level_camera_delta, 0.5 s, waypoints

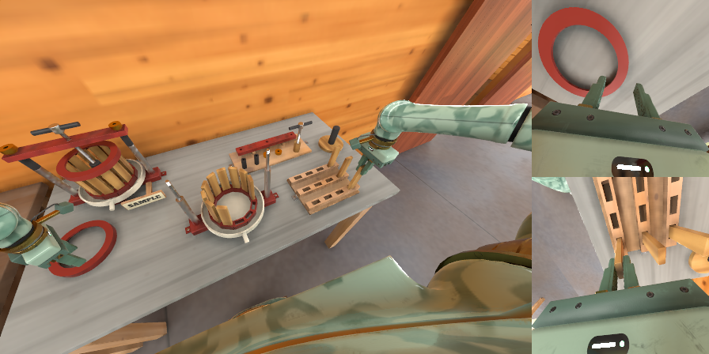R 339 471 410, 0 100 0, -41 0 91, 11. L -539 528 140, 0 100 -1, 81 0 -58, 50. Base. Camera 1389, 0 78 62, 100 0 0

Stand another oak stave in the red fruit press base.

R457431484500500500489 L500500500 B500500500
